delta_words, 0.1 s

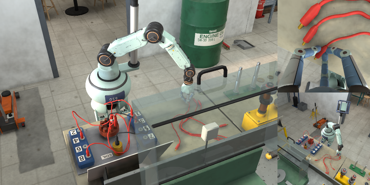R 303 1266 1562, 1 100 -1, -88 0 -47, 10, tips 0 -17 146, 8 9 144, -5 7 141. Base. Camera 1280, -2 60 80, 100 3 0

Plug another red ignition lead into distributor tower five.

R left 1 up 4 near 1 tipaway 0 close 1t500527485i481479481m511483489
